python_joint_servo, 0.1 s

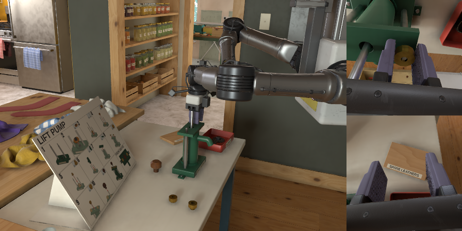R joints 111 40 -126 134 38 -86 -58, 494 -213 213, 75 -25 -62, -32 -95 0, 57. L joints 94 18 -100 97 93 -81 -125, 499 11 175, 0 0 -100, -41 -91 0, 27. Torso joints 310. Base. Camera 534 1226 617, 4 -94 -33, -100 -5 3
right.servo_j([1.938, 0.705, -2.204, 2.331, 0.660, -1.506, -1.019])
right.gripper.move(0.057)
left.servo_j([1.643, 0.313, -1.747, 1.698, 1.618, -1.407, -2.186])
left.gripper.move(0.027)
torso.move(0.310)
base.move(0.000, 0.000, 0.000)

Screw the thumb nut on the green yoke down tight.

right.servo_j([1.948, 0.707, -2.199, 2.334, 0.672, -1.506, -1.025])
left.servo_j([1.650, 0.314, -1.743, 1.699, 1.626, -1.412, -2.602])
left.gripper.move(0.037)
torso.move(0.305)
